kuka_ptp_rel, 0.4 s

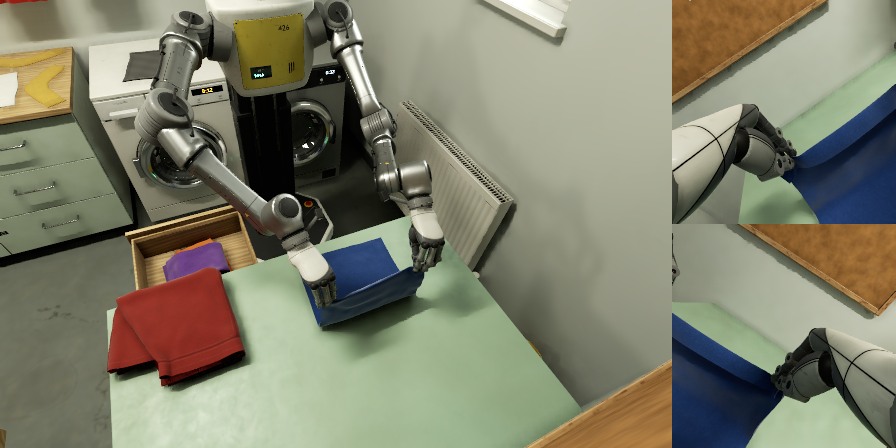R joints 82 39 -110 70 17 -26 113, 877 -128 970, 32 13 -94, 94 8 33, 0, tips 18 49 133, 27 53 135, 4 52 135, -11 51 131. L joints 49 12 -20 65 13 -51 25, 883 125 970, 31 -13 -94, -94 12 -33, 0, tips 17 -42 134, 27 -56 136, 9 -55 135, -11 -52 131. Torso joints 782. Base. Camera 1275 -330 1748, -58 31 -75, 42 91 5

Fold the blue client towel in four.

R: PTP_REL {A1 0.76, A2 3.28, A3 -0.88, A4 9.14, A5 -0.05, A6 -4.54, A7 1.45}
R: GRIP(0.4)
L: PTP_REL {A1 -4.84, A2 0.58, A3 -0.19, A4 9.23, A5 -0.75, A6 -6.55, A7 1.13}
SET_torso({t1 1.5})
